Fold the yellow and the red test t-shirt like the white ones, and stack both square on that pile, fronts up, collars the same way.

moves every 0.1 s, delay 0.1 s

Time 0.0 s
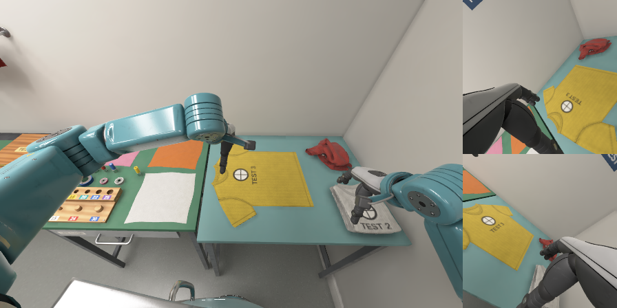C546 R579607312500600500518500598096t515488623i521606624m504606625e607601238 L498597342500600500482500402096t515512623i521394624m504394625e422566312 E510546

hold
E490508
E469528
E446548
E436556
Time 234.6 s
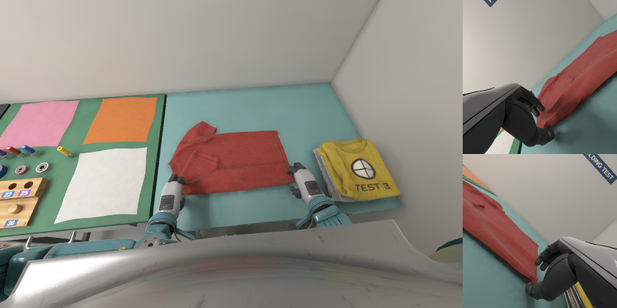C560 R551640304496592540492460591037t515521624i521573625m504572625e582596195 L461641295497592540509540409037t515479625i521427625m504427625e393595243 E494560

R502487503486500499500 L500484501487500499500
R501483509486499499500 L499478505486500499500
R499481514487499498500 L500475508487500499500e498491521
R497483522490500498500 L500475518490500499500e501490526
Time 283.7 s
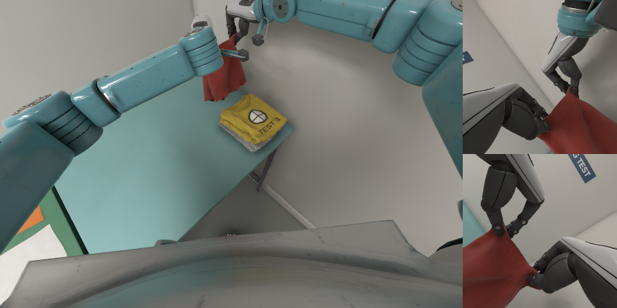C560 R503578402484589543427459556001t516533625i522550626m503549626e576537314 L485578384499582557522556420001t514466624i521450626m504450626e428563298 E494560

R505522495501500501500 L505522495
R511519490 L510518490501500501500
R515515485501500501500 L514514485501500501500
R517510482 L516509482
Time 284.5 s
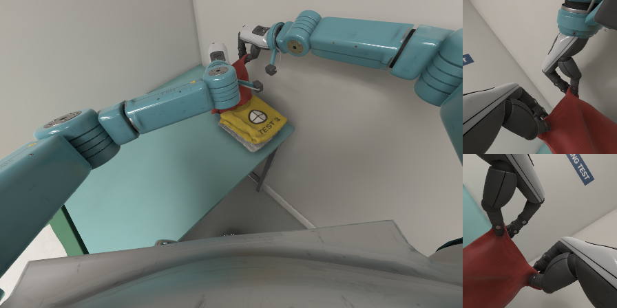C560 R513589393481587545428456554001t516533625i522550626m503549626e590544309 L494589375497581559520558422001t514466624i521450626m504450626e434570296 E494560

R518507481501500501500 L517508481501500501500
R517509481501500501500 L517510482501500501500
R517511482501500501500 L517510482501500502500
R516512483501500502500 L516512483
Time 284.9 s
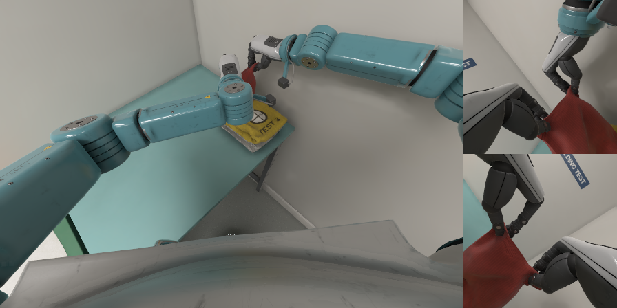C560 R520592385480586547429455553001t516534625i522550626m503549626e600549303 L501592367496579561520560423001t514466624i521450626m504450626e438573295 E494560

R516513483 L516513483501500501500
R516513483501500501500 L515513483501500501500
R516514484501500501500 L514514484e513506496
R515515484 L515516484501500501500e514506496
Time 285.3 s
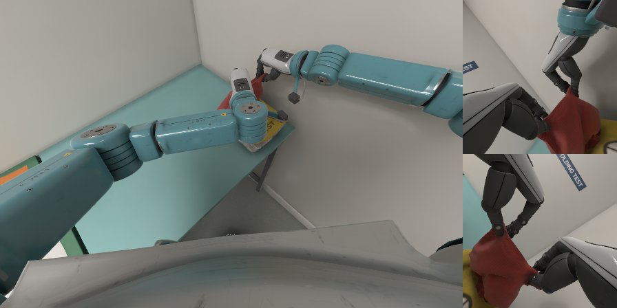C560 R527597378478585548429452552001t516534625i522550626m503549626e608555297 L508597360494578562519562424001t514466624i521450626m504450626e444576293 E494560

R515516485501500501500 L514517485501499501500
R514517486 L514517485
R514517486501500502500 L513517485500500501500
R513518486 L513518485501500501500
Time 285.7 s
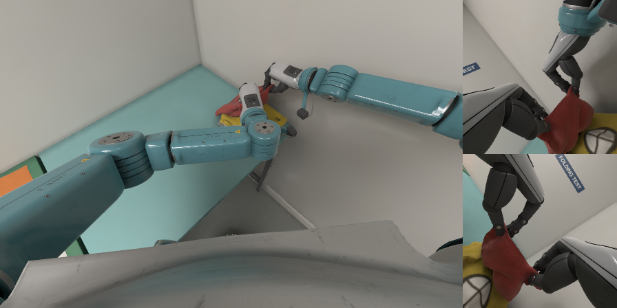C560 R533603372477584549430451551001t516534625i522551626m503549626e614560290 L514603354493577563519563425001t514466624i521450626m504450626e450579291 E494560

R513518486 L513519486501500501500
R513518487 L513519487e514515485
R513518487501500501500 L512519487500500501500e514516484
R513519487 L511520487e513516483
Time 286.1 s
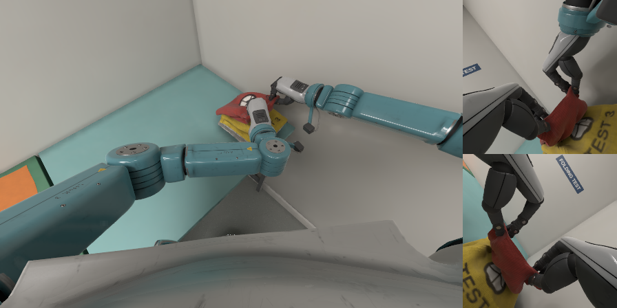C560 R538611367476583550430450551001t516534625i522551626m503549626e617565283 L520611349492577564518564425001t514466624i521450626m504450626e456584286 E494560

R512520487 L512520487500500501500e513515483
R511518489 L511519488e513512485
R510516491500500501500 L509517489
R508513493 L507514492
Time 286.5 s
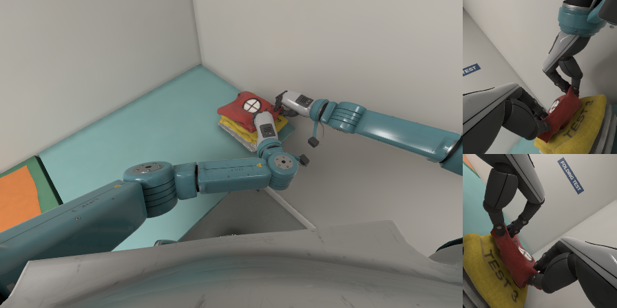C560 R543618361475583550431449550001t516534625i522551626m503549626e620569276 L524618343491576564518564426001t514466624i521450626m504450626e462590280 E494560

R506510495 L505511494501500500500e506506491
R503505497 Le503505493
hold
L499501500
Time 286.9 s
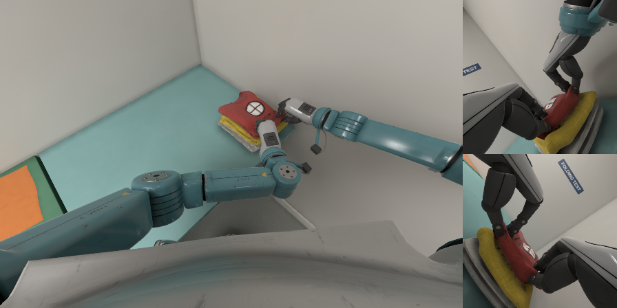C560 R546622359475583550431448550001t516534625i522551626m503549626e620571273 L527622341491575565518565427001t514466624i521450626m504450626e464592276 E494560

hold
hold
hold
hold
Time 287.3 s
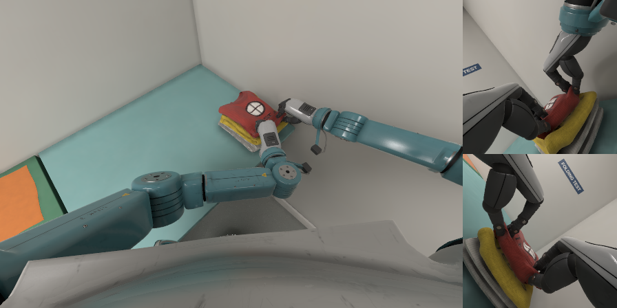C560 R546623359475583550431448550001t516534625i522551626m503549626e620572273 L527622341491575565518565427001t514466624i521450626m504450626e465592276 E494560

hold
hold
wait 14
Le499495505
Le499491509
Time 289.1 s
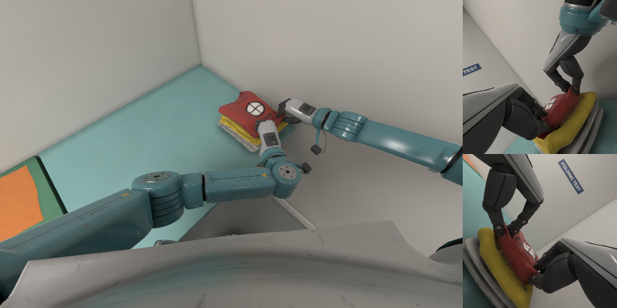C560 R546623359475583550431448550001t516534625i522551626m503549626e620572273 L527622341491576565518565427001t514466624i521450626m504450626e465592276 E494560

L500501500e500491509
R500501501 L500502499e500497503
R501502500 L501502499499500501500e501502498
R501503499501501500500 L502504498e502504495
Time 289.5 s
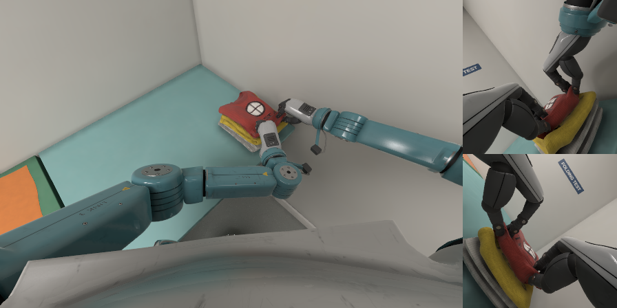C560 R546623359475583550431448550001t516534625i522551626m503549626e620572273 L527623341491575565518565427001t514466624i521450626m504450626e465589279 E494560

R502503499 L502504498e502504494
R501503499 L502504498
R501503500 L503505498
R501503500 L503504498
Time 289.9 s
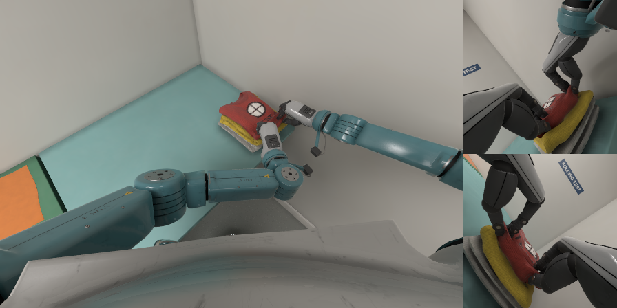C560 R546624358475582551431448550001t516534625i522551626m503549626e620573272 L528624340490576564518565426001t514466624i521450626m504450626e466591277 E494560

R501502500 Le501498502
L500502499
hold
hold
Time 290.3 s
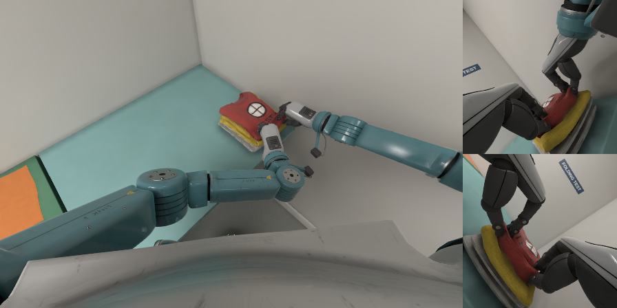C560 R547625358475582551431448550001t516534625i522551626m503549626e620574271 L529625340490576565518565426001t514466624i521450626m504450626e467590277 E494560

hold
Rt504542479 Lt506460480
Rt503536483i497476487m502489492 L499500501t505465484i497523487m501511493
R501499500t501516494i499495497m501503498 L500500500499500499500t502485495i499504497m500497498
R503499497499501500500t499494499i500515500m501518499 L501500497498501498500t501507500i500484501m501487499
R505498494497501499500t499487500i500520500 L503499493496501497500t501514500i500480500m501483500
R508497491495501496500t499484500i499520498m501518499 L505498488494502496500t500517500i499479498m502481500
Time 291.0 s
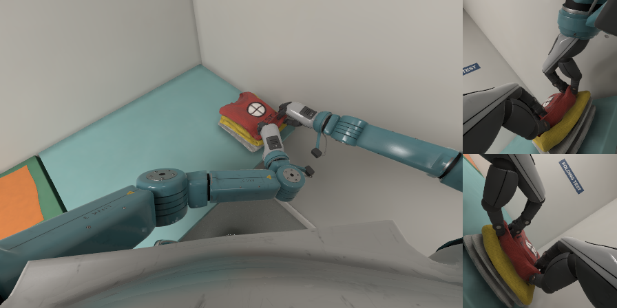C560 R547625358475582551431448550006t516535624i522556626m504556625e621573271 L529625339491576564518564426005t515464624i521444626m503444625e467590277 E494560

R510496489494500494500i499513499m500510500 L507496485493502494500t500511500i500489499m501488500
R511493488493501493500t500496500i500504499m500505500 L506493486491502492500t500503500i500497500m500495500
R509489489492501493500i500499500 L503490488490502491500
R505483492492501493500t500501500 L500484492491503492500
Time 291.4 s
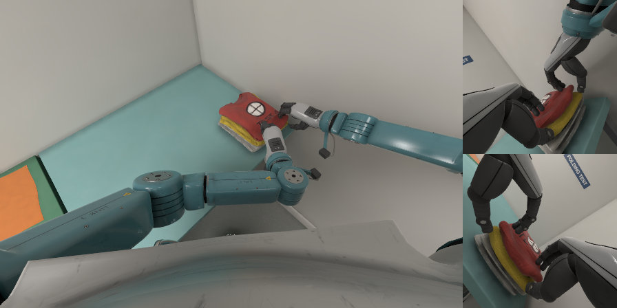C560 R552623353482588545428457555039t515520624i521575625m504573625e625565271 L532623333500583556521555419038t515480624i521426625m504427625e465592276 E494560

R501477495493501494500 L497478496493502493500
R498475496494501495500t500501500 L496475498495502495500
R496475495495500496500e501480506 L495475498495501496500e491494510
R494476496496500496500 L492475498496501496500e488489515
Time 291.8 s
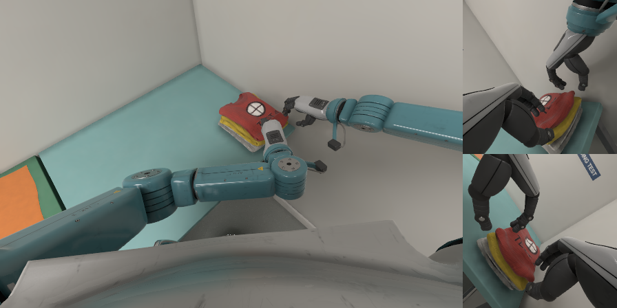C560 R553615350491593536426469560037t515521624i521573625m504573625e627554274 L532615331510588546523543413037t515479624i521428626m504427625e460592278 E494560

R492476496496500496500 L489477497496501496500e485486517
R490479496497500497500 L485480498496501496500e481486517
R489481497497500498500 L482481499496501497500e479485516
R488484498498500498500 L479484501497500498500e478485515
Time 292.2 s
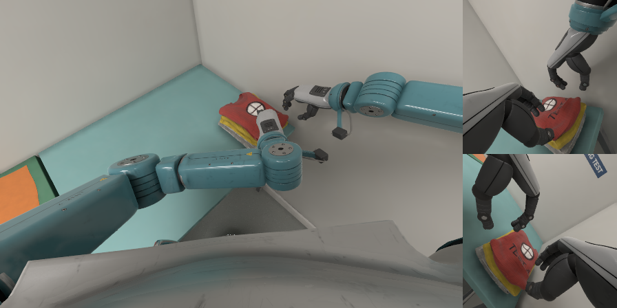C560 R550605348496595531425477561036t515521624i521573625m504573625e627549276 L527606329516590541524537410037t515479624i521428626m504427625e454587285 E494560

R488485499498500498500 L478486501498500498500e477485513
R488488498 L479489501e478490509
R489490499 L481490501499501499500
R491494499 L485493501
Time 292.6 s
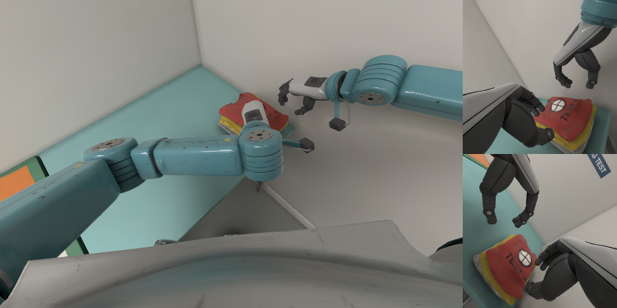C560 R546599348498596528424480562036t515521624i521573625m504573625e625547280 L519600329519590538525533409037t515479624i521428626m504427625e444581290 E494560

R493496499 L489495501
L494498501
R499499500
hold
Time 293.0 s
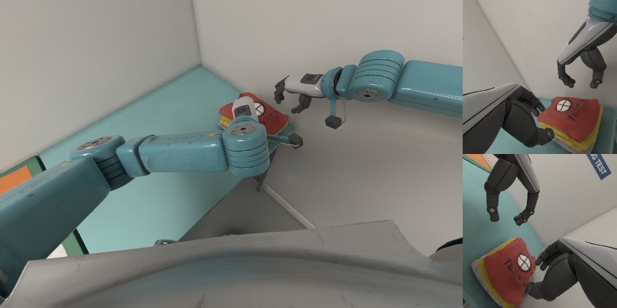C560 R543598347498596528424480562036t515521624i521573625m504573625e624547281 L514597330520591537524532409037t515479624i521428626m504427625e440581290 E494560

hold
hold
R498500498499501499500t500493500i500506500m500507500 L494500499499501501500t500505500i500494500m500495500
R496500496499502500500t500488500i500512500m500512500 L487500498499503501500t500511500i500489500m500489500
R492501494499503500500t500484500i500516500m500515500 L478500498499506502500t500516500i500484500m500485500
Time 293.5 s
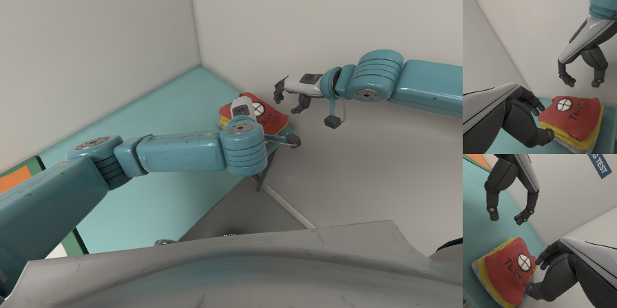C560 R542597347499596527425481563043t515518624i521576625m504576625e623547282 L512598330519591536523532408042t515481624i521425626m504425625e439581290 E494560

R491502492499505500500 L472500497498508503500m500488500e465495498
R489502491498505500500i500506500m500506500 L467500497498509504500e458492497
R488502490498505500500 L464500496497510504500e454491493
R487502489498505500500 L463500496497510504500e452490489
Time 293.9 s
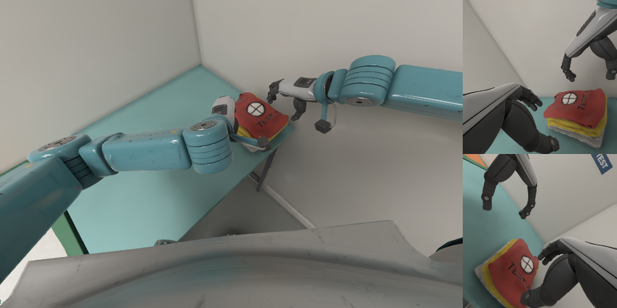C560 R538598343500597526429482568069t515505624i521589625m504589625e622548284 L500598328519593532511531405069t515495624i521411626m504411625e425579289 E494560

R488502489498506501500 L462499496497511504500
R488502489498506501500 L462499496498511504500
R488503489498506500500 L463500496498510504500
R487502489498506500500 L463500496497510504500
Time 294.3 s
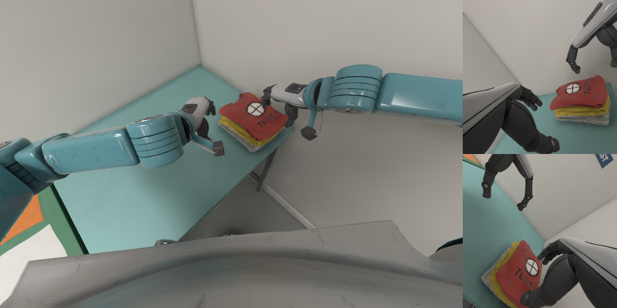C560 R533599339501597523435484574070t515504624i521589625m504589625e619551287 L485597326518595526494527404070t515496624i521411626m504411625e405575283 E494560

R487502489498506500500 L462500497497510504500
R488502489498505500500 L462500497497510504500e459476472
R488503489498505500500 L463499496497511504500e462474470
R488502490498506500500 L463499496497511504500e466474468
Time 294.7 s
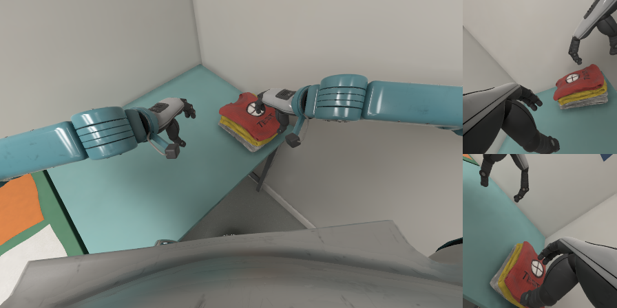C560 R528600334503598520441486580070t515504624i521589625m504589625e614554291 L469597324516597520479523405070t515496624i521411626m504411625e387567273 E494560

R488502490498506500500 L463500496498510503500e471476467
R488502490498505500500 L465500497498509503500
R490502491498504500500 L469500497498508503500
R492501493499504500500 L476499498498507503500
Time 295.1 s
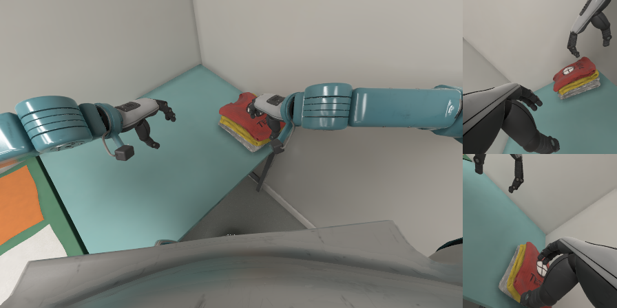C560 R523601330504598517448488584070t515504624i521589625m504589625e608556296 L454597323514598515464519408070t515496624i521411626m504411625e375557259 E494560

R495501495 L483500498498505502500
R497501497 L491500499
hold
hold
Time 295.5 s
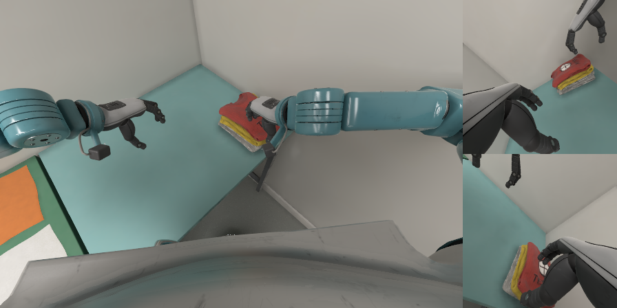C560 R521601328505599516450488586070t515504624i521589625m504589625e605558298 L448597322512599512459516410070t515496624i521411626m504411625e371552253 E494560

hold
B496501500
B484503500
B468507500
B456509500
